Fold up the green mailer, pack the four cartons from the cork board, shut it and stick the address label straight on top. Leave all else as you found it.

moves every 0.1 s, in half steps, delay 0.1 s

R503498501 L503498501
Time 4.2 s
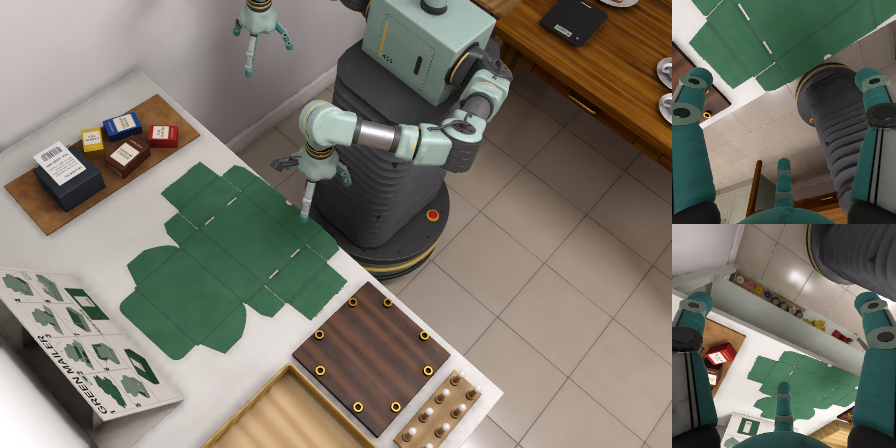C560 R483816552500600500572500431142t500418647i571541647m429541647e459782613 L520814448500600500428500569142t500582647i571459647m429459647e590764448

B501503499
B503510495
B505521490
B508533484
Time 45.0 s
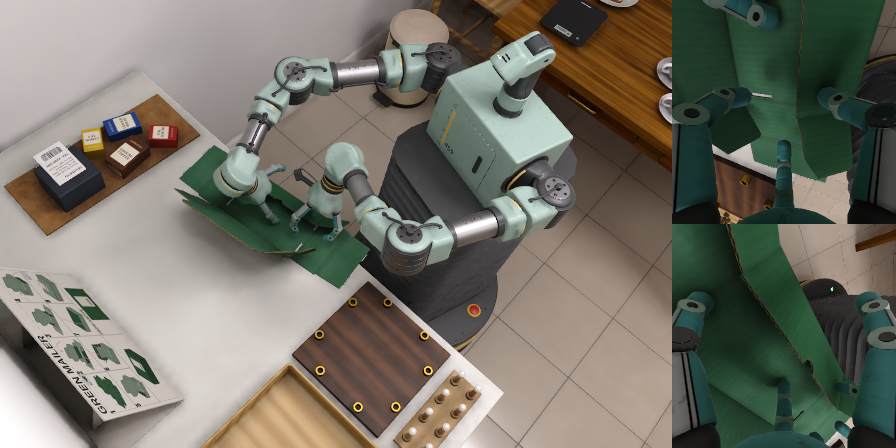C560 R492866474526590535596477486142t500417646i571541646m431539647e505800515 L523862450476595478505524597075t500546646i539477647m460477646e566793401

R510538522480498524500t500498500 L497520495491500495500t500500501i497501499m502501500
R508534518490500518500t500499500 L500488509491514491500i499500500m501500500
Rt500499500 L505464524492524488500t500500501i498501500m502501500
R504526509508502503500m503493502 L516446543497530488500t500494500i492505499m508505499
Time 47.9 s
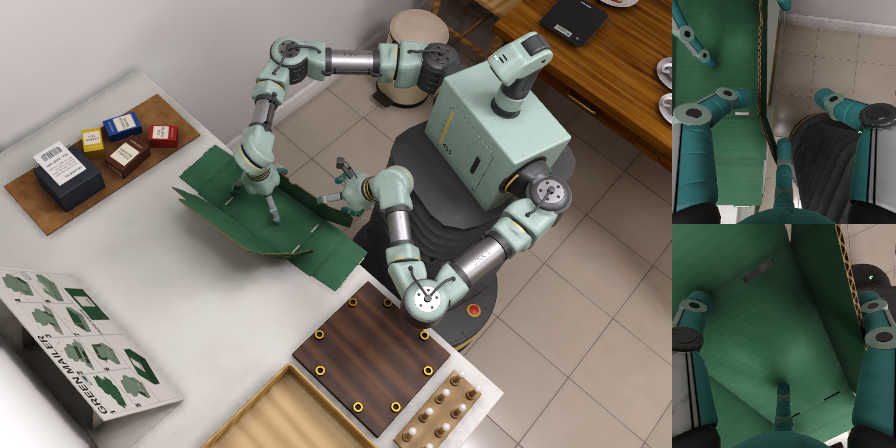C560 R492868476512598517599490490142t500418647i571541647m428541646e503803533 L537854466454582534519471594069t500543647i537479646m463479647e581815379

Ri499499500 L447498452487524510500
Rm512497504 L437498474484530514500
L434498495481534515500m500499499
Ri501500499 L438500518479536516500m501499499
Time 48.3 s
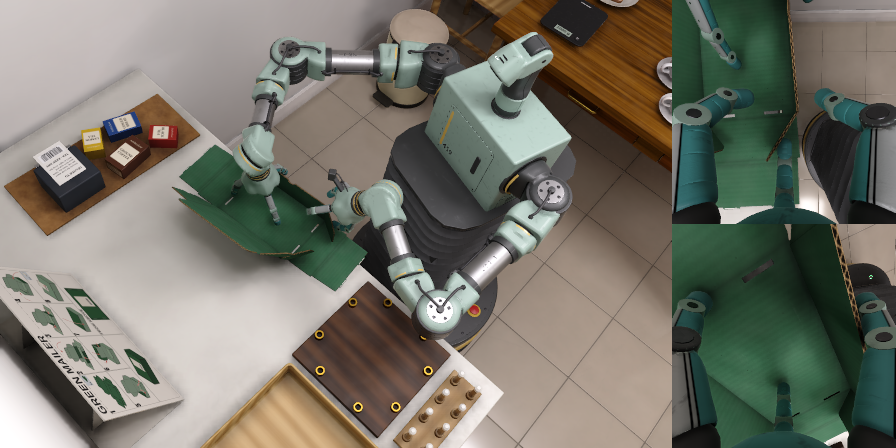C560 R492868476512598517599489490142t500418646i570540647m428541646e503803533 L530854457454582535530477593070t500543647i537479646m462479647e586813374

L442500536479538516500
Ri501501500 L453502555481534515500m502499500
L462502566482530513500e452494558
L478502576485524511500m503499500e451494562
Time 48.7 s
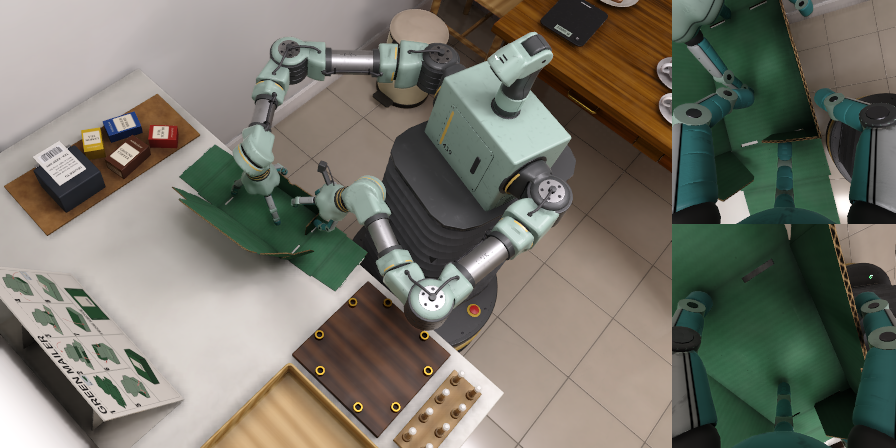C560 R492868476512598517599489489142t500418646i570541647m429541646e503803533 L521854461454582535549491587070t500543647i537479646m461479646e580809379

L491502570489520509500
Rm512497505 L498500549
Rt500502501 L506494517500502500500
Ri499499500m512496504 L520484476508486494500
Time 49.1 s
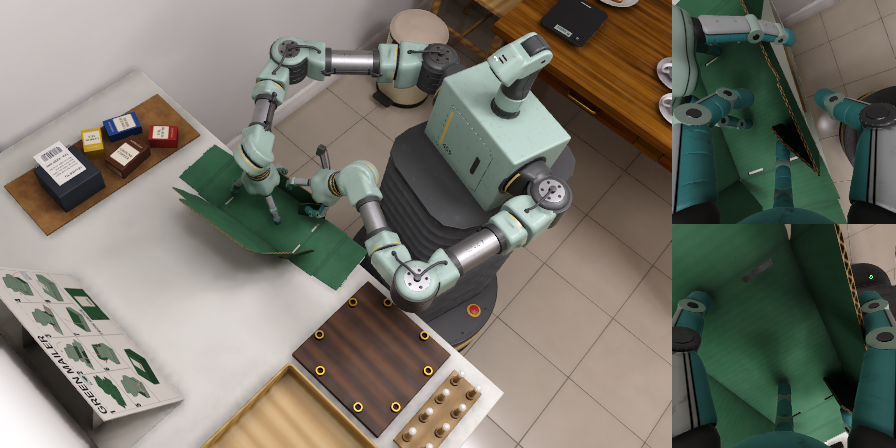C560 R492868476512598517599489490142t500418646i572542647m429542646e503803533 L518855472454582534559499581070t500543647i537479646m463477646e573808388

Rt500502501 L536474444516472488500m502502500
L547470421520464486500
Rm511495504 L558472416521462484500
L567482416518464483500m500502500
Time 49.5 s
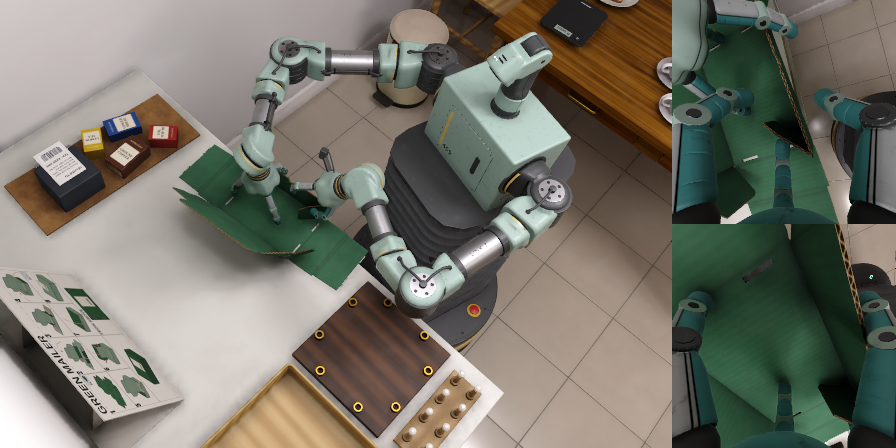C560 R492868476512598517599490490142t500418647i571541646m430542647e503803533 L522852466454582534550492586069t500543647i537479646m464478646e577808382

L579494422515468484500m499501500
Rm510494504 L590510428510474484500
Rt500503501 L601520432509478485500m499499500
L608528437507480486500
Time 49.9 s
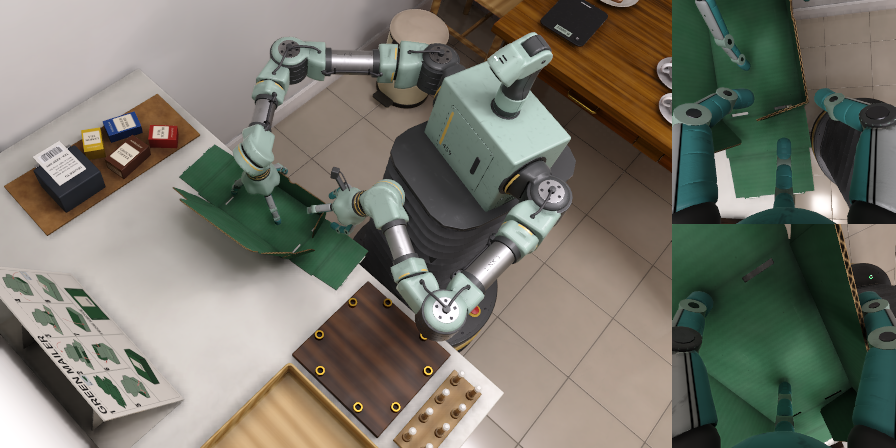C560 R492868476512598517599489490142t500418647i571541646m430542647e503803533 L533850453455582534533480592069t500543647i537479646m464479646e588809371

L607536440505482487500
Rm510494504 L597548449503484488500
Rm510493504 L577562458502488490500
L548582476501492493500
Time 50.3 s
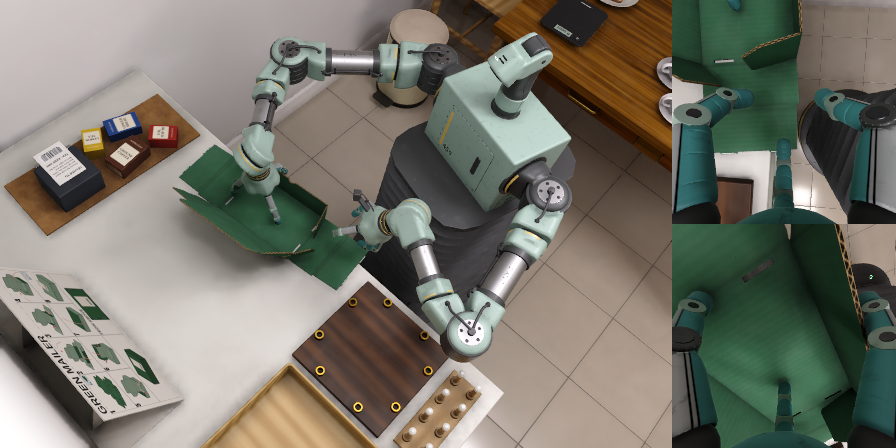C560 R492868476512598517599489490142t500418646i571541646m429542647e503803533 L549856444457584532522475594069t500543647i537479646m463478646e602813361

Rt500504502 L517586494
L487570515
L468536526
L464494527
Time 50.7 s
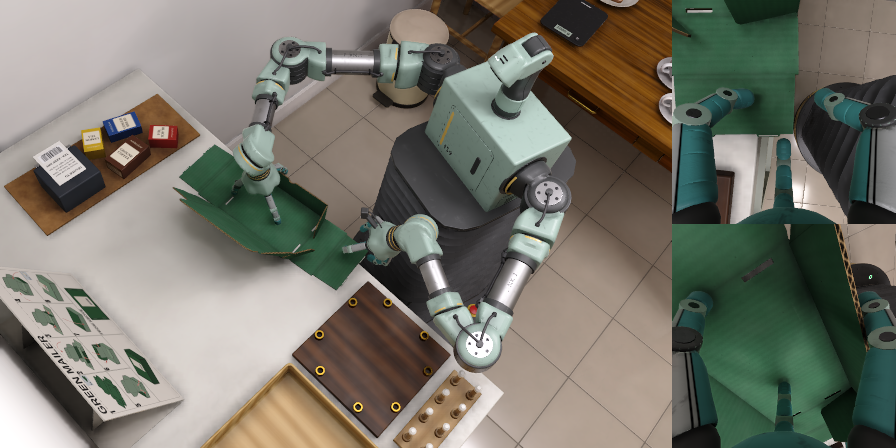C560 R492868476512598517599489490142t500418647i571541646m429542647e503803533 L555868441458585531518474595069t500543647i537479646m463478646e608822360

L469458523
R507524510 L476428515
Rt500503501m509492504 L477410513
L472404515m500501500
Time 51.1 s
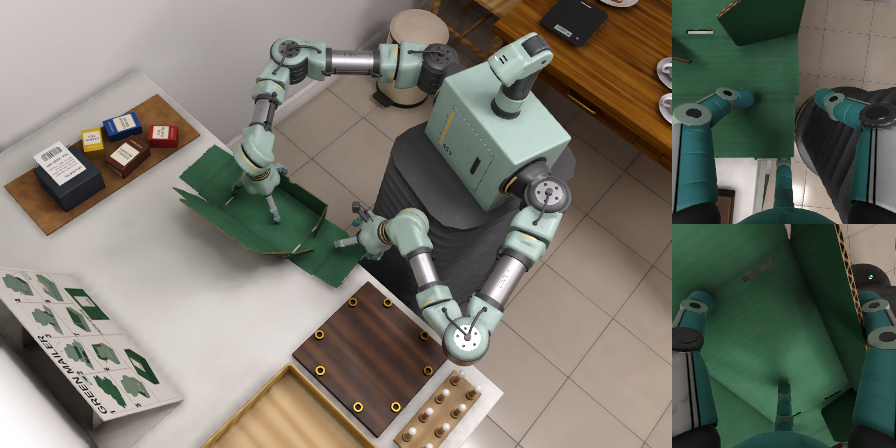C560 R492868476512598517599489490142t500418647i571541646m429542647e503803533 L550865445458586531517474595070t500543647i537479646m463478646e602820363

L462406522499500498500
L451412527
L443420533498500496500
L434430539497500495500m503500500
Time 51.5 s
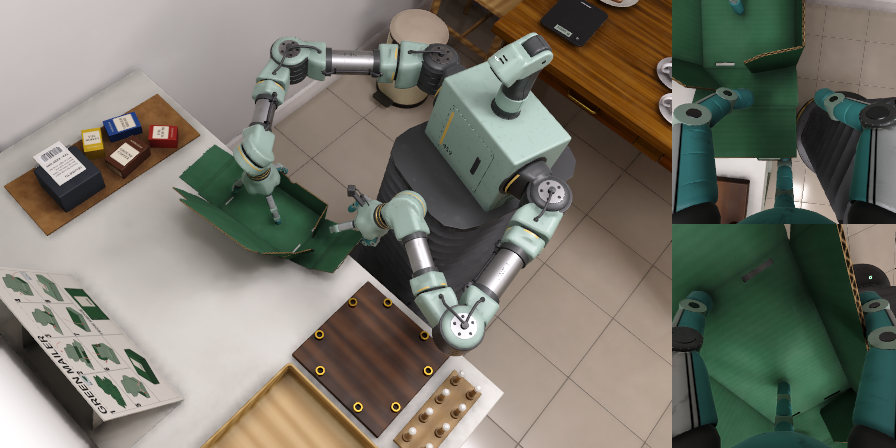C560 R492868476512598517599489490142t500417647i571541646m429541647e503803533 L544851447459586531517474595071t500543647i537479646m461479647e595809365

Rt500503501 L428442544496500495500
L422452547495500494500m504500500
L423464549495500494500m504501500
Ri500500501 L427476547494500492500m504501500
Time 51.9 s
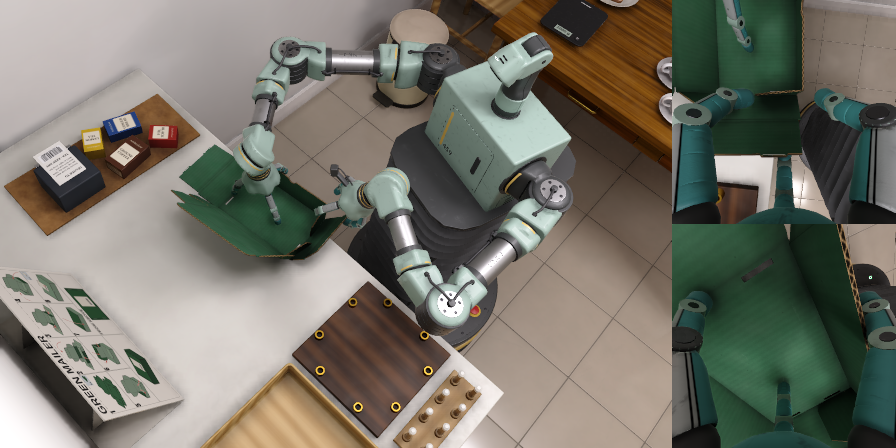C560 R492868476512598517599489490142t500417647i571541646m429541647e503803533 L534841453461588529517476596071t500543647i537479646m461478647e585800373

Rm510493504 L446482531495500494500t500505500i505497500m499498500
L486476493e494484507
L528472456m498497500e533490461
L561474426e559498433
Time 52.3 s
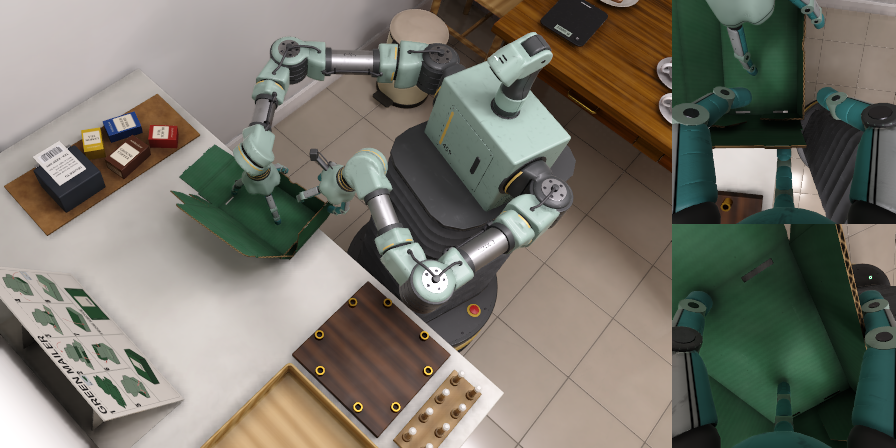C560 R492868476512598517599489490142t500417647i573542646m429541647e503803533 L525838459465590526516478596077t500547647i540477646m460477647e577796382

Ri498499501 L574482413m500499500e576500421
L578494411
Ri497499500 L578506411499500498500
L579516413498500496500m500501500
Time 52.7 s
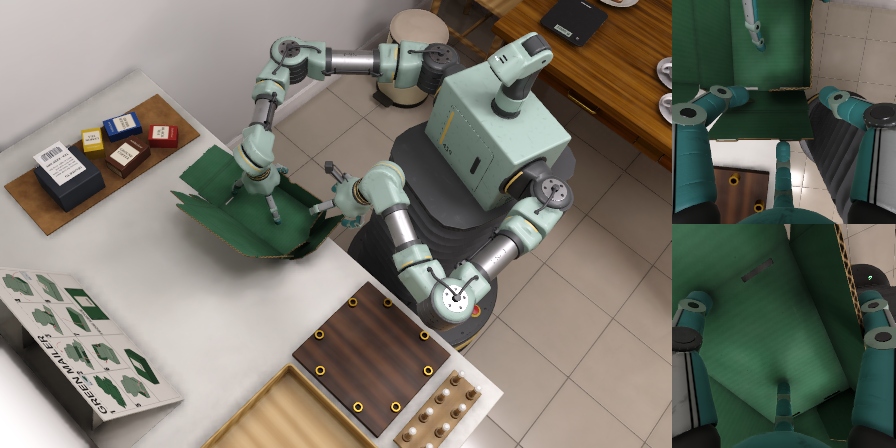C560 R492868476513598517599489490142t500417646i572542647m429541647e503803533 L535835447464590526516478596080t500548647i541476646m459475647e587795371

Ri498499500 L580526415497500495500
L581532417497500495500
Ri501500500 L572532427496500495500
L550522451
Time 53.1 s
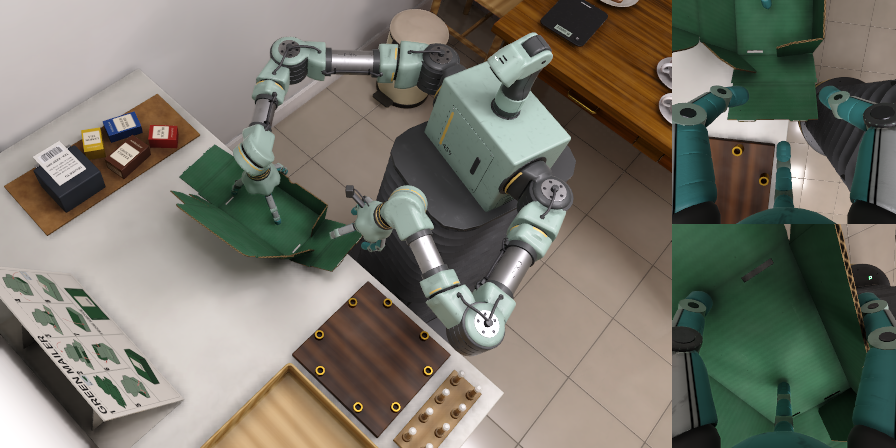C560 R492868476512598517599489490142t500417646i570540647m429541647e503803533 L547838433466590526515478596080t500548647i541476646m459476647e602797359

hold
L508504494499500498500
hold
hold
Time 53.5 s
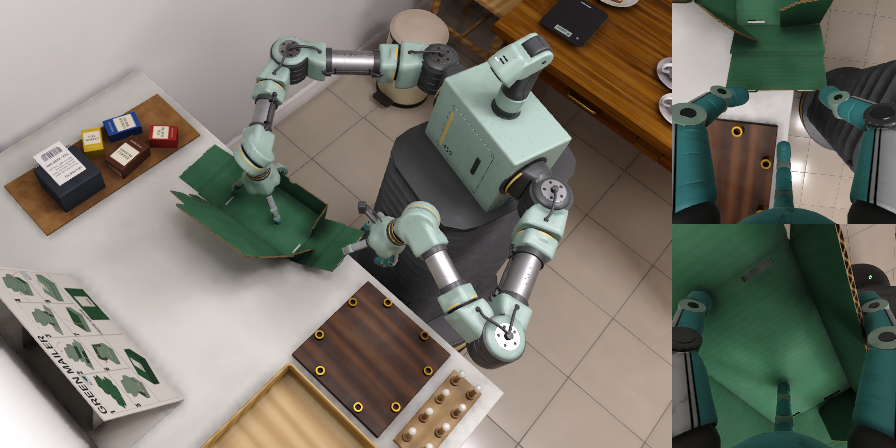C560 R492868476513598517599489490142t500417646i571541646m429541647e503803533 L553841427467591524515480597080t500548647i541476646m459476647e611799355

Rm511494504
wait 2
L499498503
Ri500501500
hold
Rm510493504 L498498501
hold
Ri500499501
hold
Ri499499501 L501500502
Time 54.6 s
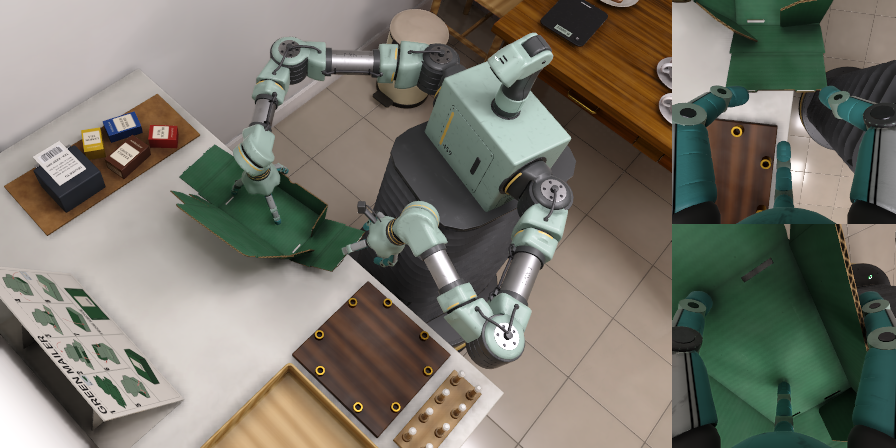C560 R492868476512598517599489490142t500417646i572542646m429541647e503803533 L553841427467591524515479597080t500548647i541476646m459476647e610799355

L510530498499500498500
L523566492
Ri497498501 L521596493
L510602498
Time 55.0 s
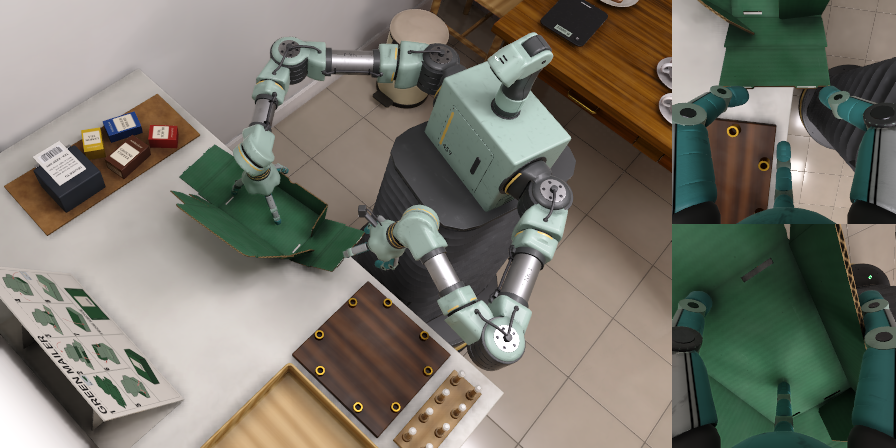C560 R492868476513598517599489490142t500417646i572542646m429541647e503803533 L555846426468592524515480597080t500548647i541476646m459476647e611801355

L482578508501498502500
L457542517503498505500
L440498528503500507500
L434466535503500507500
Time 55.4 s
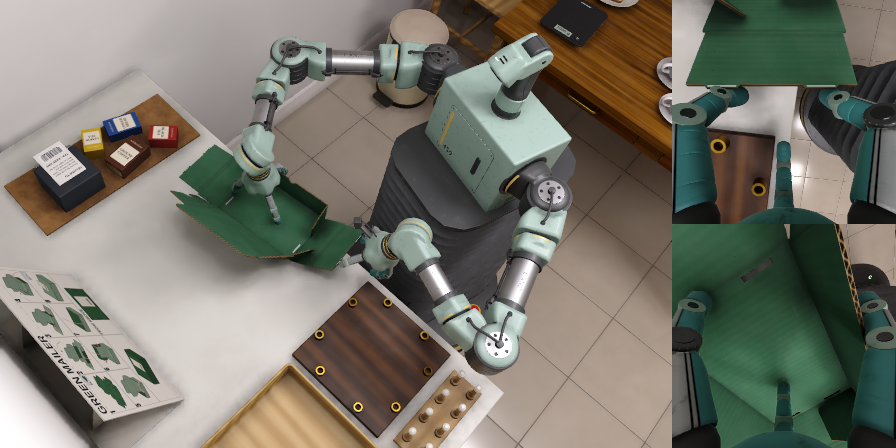C560 R492868476513598517599489490142t500417646i571541647m429541647e503803533 L552858427467591525514479597080t500548647i541476646m459476647e612810355

L434444539505500506500
Ri499500500 L435436541505500506500
Rm510494504 L434440544505500506500i501500501
Rt500504502 L435448545505500506500
